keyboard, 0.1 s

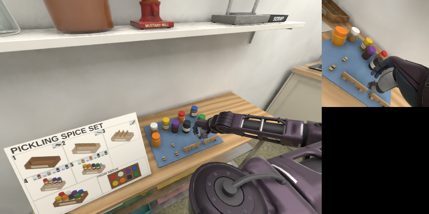R 183 485 390, 0 100 0, -35 0 94, 17, tips 12 24 105, 20 54 105, 6 54 105, -8 33 56, -18 33 50. Base. Head -50 38. Camera 602, 0 62 78, 100 0 0

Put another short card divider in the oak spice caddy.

> f2
